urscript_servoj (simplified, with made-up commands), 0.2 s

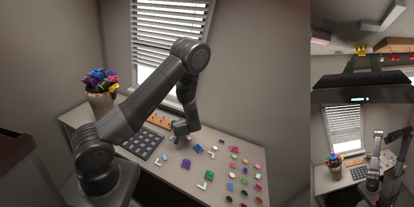R joints 46 58 96 114 41 28, 541 -267 43, 83 1 -56, -1 100 0, 42. Torso joints 433. Base. Camera -203 -259 672, 81 19 -56, 26 -96 6
servoj([0.8030, 1.0183, 1.6733, 1.9908, 0.7209, 0.4948])
rq_move(158)
set_torso([0.433])
set_base([0.000, 0.000, 0.0000])

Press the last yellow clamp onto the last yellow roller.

servoj([0.8052, 1.0474, 1.6697, 2.0149, 0.7327, 0.4608])
set_base([0.000, 0.000, 0.0001])
